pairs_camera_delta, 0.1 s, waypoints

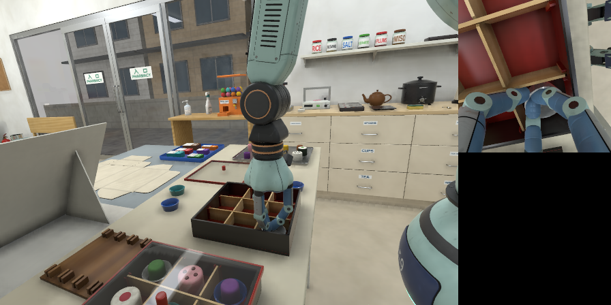R 86 150 493, 8 96 27, 39 22 -90, 1, tips 0 -15 145, 5 1 146, -5 1 146. Base. Camera 320, -7 -96 -27

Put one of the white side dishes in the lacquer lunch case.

position x=+0 y=+1 z=+0 rotation rx=+0.2 ry=+0.4 rz=+0.0 grip=-1 thumb thumb_x=+0 thumb_y=+2 thumb_z=-3 index index_x=-6 index_y=-2 index_z=-5 middle middle_x=+6 middle_y=-2 middle_z=-5 | base forward=+0 left=+0 turn_left=+0.0
